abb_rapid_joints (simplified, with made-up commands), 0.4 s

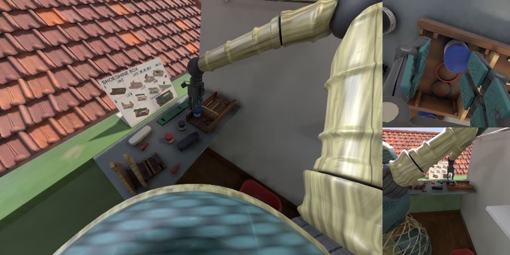R joints 125 23 47 103 -61 -60 11, 729 -57 113, 0 0 -100, 75 -66 0, 50. Torso joints 644. Base. Camera 128 -5 609, 65 -3 -76, -5 -100 0
MoveAbsJ [125.1,23.2,46.6,103.1,-60.7,-59.6,10.8], v10, fine, tool0;
g_MoveTo 49.9;
Set_torso [644.0];
Set_base [0.0,0.0,0.0];

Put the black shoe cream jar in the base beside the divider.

MoveAbsJ [127.1,19.2,49.3,108.7,-60.5,-57.9,16.8], v300, fine, tool0;
g_MoveTo 70.9;
Set_base [0.1,0.0,0.0];
